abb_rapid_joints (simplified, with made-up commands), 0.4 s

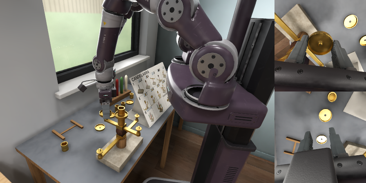R joints 1 36 34 84 -1 26 85, 468 -195 180, 0 -1 -100, -100 -9 0, 40. L joints -23 45 9 109 0 17 -135, 403 42 183, 0 0 -100, 36 -93 0, 53. Torso joints 816. Base. Camera 216 614 582, 8 -89 -44, -99 -12 5
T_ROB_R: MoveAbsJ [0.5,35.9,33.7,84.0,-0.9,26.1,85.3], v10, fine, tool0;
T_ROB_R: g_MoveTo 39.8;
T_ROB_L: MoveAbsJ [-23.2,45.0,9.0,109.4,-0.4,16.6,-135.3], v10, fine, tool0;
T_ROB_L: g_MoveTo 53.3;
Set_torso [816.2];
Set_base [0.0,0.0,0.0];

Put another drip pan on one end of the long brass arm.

T_ROB_R: MoveAbsJ [0.4,35.8,33.8,84.1,-0.8,26.1,85.4], v10, fine, tool0;
T_ROB_R: g_MoveTo 67.8;
T_ROB_L: MoveAbsJ [-23.2,44.7,9.0,109.6,-0.4,16.5,-135.4], v10, fine, tool0;
T_ROB_L: g_MoveTo 64.3;
Set_base [0.0,-0.1,0.0];
